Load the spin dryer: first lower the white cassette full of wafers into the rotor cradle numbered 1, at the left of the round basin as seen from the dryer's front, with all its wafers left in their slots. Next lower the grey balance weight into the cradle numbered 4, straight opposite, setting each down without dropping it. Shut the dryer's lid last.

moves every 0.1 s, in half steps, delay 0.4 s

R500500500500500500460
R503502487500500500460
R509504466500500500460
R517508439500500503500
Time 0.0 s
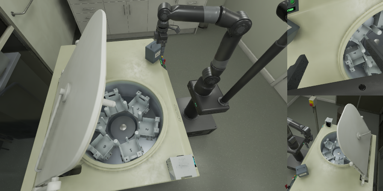C557 R527652440500600500513500401110e627603431

R522514416
R524516400499500502460
R525516396498500503460
R528516395499500504467
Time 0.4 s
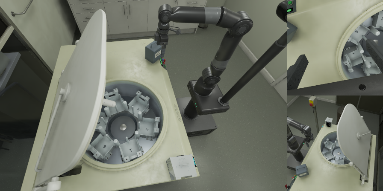C557 R528652437500600500513500401110e628603430

R527516394
R527516394499500502500
R527516394498500503500
R527518394498500503500
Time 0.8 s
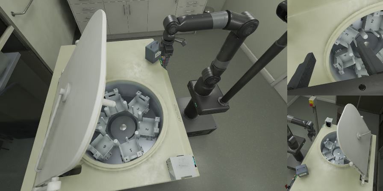C557 R534656414497600500513500401074e634603429

R527518394499500504500
R527516394
R527516394498500503500
R527518394
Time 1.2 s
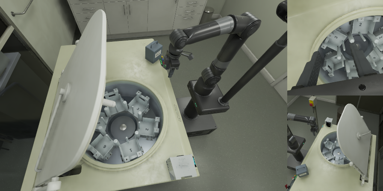C557 R539659391495600500513500401055e636603428

R527516394498498503500
R525516393499498504500
R527516394
R527518394499500502500
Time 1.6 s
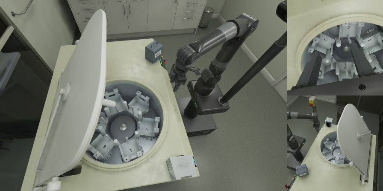C557 R544663368492600499513500401055e632603426

R527516394498500503500
R527516394499500504500
R527518394499500504500
R525518393
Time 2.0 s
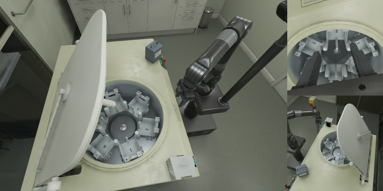C557 R550667345490600499513501401055e624604421

R528516392498500503500
R527518394498500503500
R527518394498500503500
R524518394
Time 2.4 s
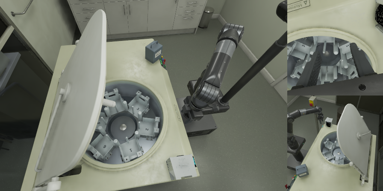C557 R555671322488599499513501401055e612607412

R527516394499500504500
R526516398
R524516404498498503500e483552418
R517514422
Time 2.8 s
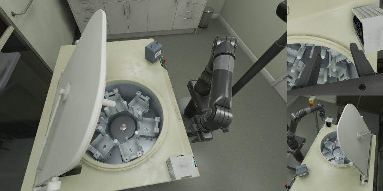C557 R560674302486599498513500401055e602613397

R514508445499500502500
R509504469
hold
hold
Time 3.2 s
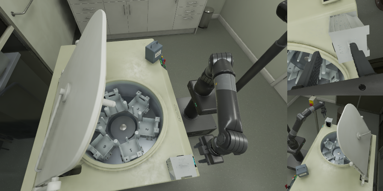C557 R565677280484599498513500401055e597624379

R500498500
hold
R496502499500500500478
R482514497
R465526493
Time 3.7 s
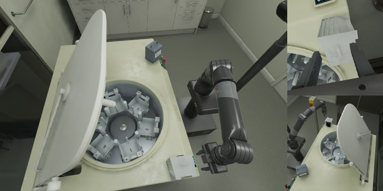C557 R567679272483599498513500401055e597629372

R452538490
R446544491
R453546492
R466540494
R478534496
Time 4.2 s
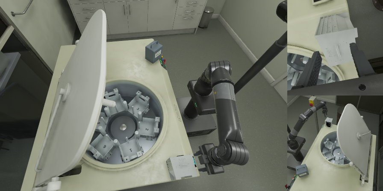C557 R563682271483599498513500401055e595631370

R484528498
R493518499
hold
hold
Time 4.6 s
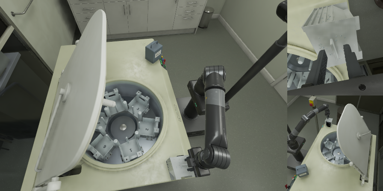C557 R554691270483599498513500401033e591636368

R500498500500500500467
hold
hold
hold
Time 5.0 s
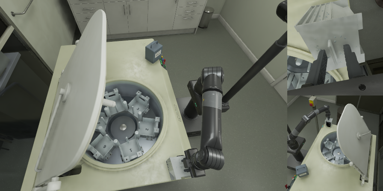C557 R552695269483599498513500401033e589637367

hold
hold
hold
hold
hold
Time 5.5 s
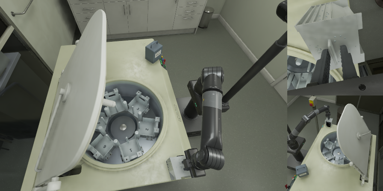C557 R552695269483599498513500401017e589637367

hold
R500476500
R496454502
R476436512499496502500
R449436524499494502500
R423456537499492502500
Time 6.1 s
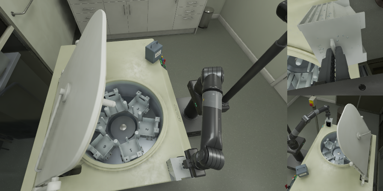C557 R552695269483599498513500401005e589637367

R407484545500492500500
R399496548500490500500e452510529
R398496550500490500500
R398496550499490502500
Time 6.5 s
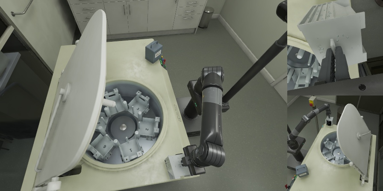C557 R546684272483599497516500401005e589636368

R399498548499490502500
R396496549500490500500
R399496548500490500500
R399498548499490502500
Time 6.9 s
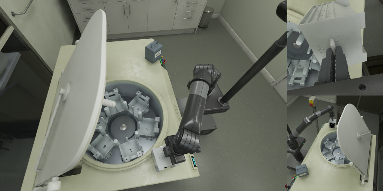C557 R525682282484599496523500403005e580638373

R399500548499490502500
R404514545500492500500
R417532539502492501500
R438554531
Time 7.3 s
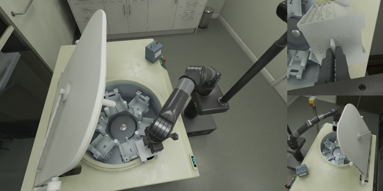C557 R504683293484599495530500405005e571644376

R458570521
R477580513
R487578507
R492562507
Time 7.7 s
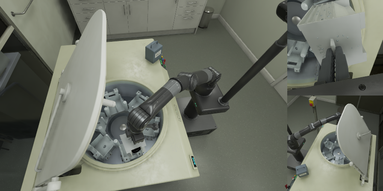C557 R486685302485599493536499407005e562657374

R494542505
R499518502
R500504500
hold
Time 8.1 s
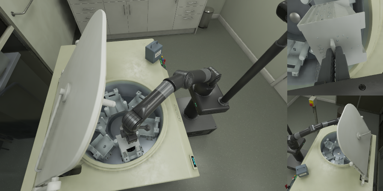C557 R477701306484598494537500407005e558657380

R502496501500498500500
hold
hold
R498506503e493504509
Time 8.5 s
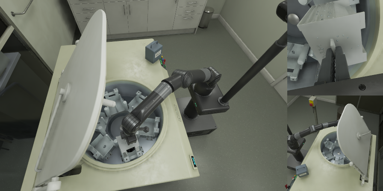C557 R476710306484598494537500407005e556657381

R495516506500502500500
R495532506498502499500
R502542501
R502552501
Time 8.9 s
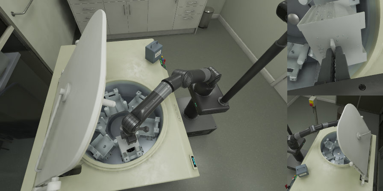C557 R476709307484599494538500408005e556657381

R502552501
R499554502
R500552500
R503554500
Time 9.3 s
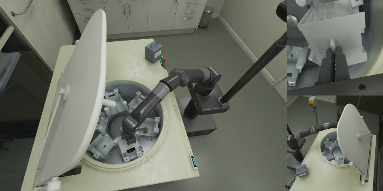C557 R475717307484598493537499407005e554658384

R503554500
R502554501
R502552501
R500548500
